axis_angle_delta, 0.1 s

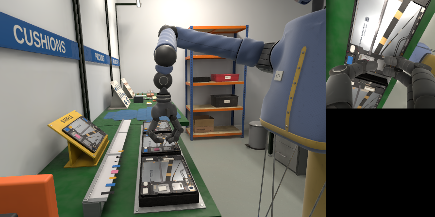R 629 -72 859, -1 0 -100, -96 -28 1, 12, tips 0 -18 158, 15 17 160, -15 17 160. Base. Camera 692 768 1163, -7 -98 -18, -100 7 -3

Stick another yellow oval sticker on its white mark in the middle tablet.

position: 4.6 1.1 0.4; rotation: 0.03 0.00 1.00 18.8; gripper: 1.4; thumb: 0.0 -0.1 0.0
base: 0.0 0.0 0.0
